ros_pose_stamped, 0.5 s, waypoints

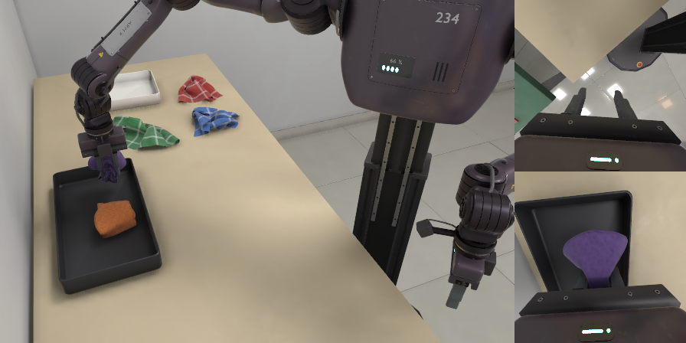R 218 -704 96, 0 0 -100, -71 71 0, 26. L 269 168 91, 0 1 -100, -100 0 0, 52. Base. Camera 942 28 803, -74 -31 -60, -39 92 0
right_pose: {position: {x: 0.2183, y: -0.7039, z: 0.0961}, orientation: {x: -0.382, y: 0.924, z: -0.001, w: 0.001}}
right_gripper: {position: 0.0258}
left_pose: {position: {x: 0.2695, y: 0.1679, z: 0.0911}, orientation: {x: -0.707, y: 0.708, z: 0.002, w: 0.001}}
left_gripper: {position: 0.0525}
base: {forward: 0.0000, left: 0.0000, turn_left: 0.000}

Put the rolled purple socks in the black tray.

right_pose: {position: {x: 0.2147, y: -0.7459, z: 0.0607}, orientation: {x: -0.382, y: 0.924, z: -0.002, w: 0.000}}
right_gripper: {position: 0.0242}
left_pose: {position: {x: 0.2694, y: 0.1678, z: 0.0910}, orientation: {x: -0.706, y: 0.708, z: 0.002, w: 0.001}}
